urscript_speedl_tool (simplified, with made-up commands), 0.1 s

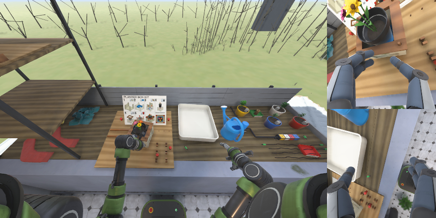R 389 673 259, 18 91 37, 29 31 -91, 124, tips 0 -71 145, 12 70 147, -12 70 147. L -189 743 402, -16 75 65, 80 48 -35, 35, tips 0 28 144, 12 -25 146, -12 -24 146. Base. Head 0 46. Camera 928, 0 72 70, 100 0 0

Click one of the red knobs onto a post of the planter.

right: speedl(in_tool([0.000, 0.000, 0.000, 0.00, 0.00, 0.00]), a=5)
right: rq_move(5)
right: set_thumb([0.000, 0.000, 0.000])
right: set_index([0.000, 0.000, 0.000])
right: set_middle([0.000, 0.000, 0.000])
left: speedl(in_tool([0.068, 0.108, -0.068, 0.13, 0.56, 1.37]), a=5)
left: rq_move(170)
left: set_thumb([0.000, 0.000, 0.000])
left: set_index([0.000, 0.000, 0.000])
left: set_middle([0.000, 0.000, 0.000])
set_base([0.000, 0.000, 0.00])
set_head([0.00, 0.00])
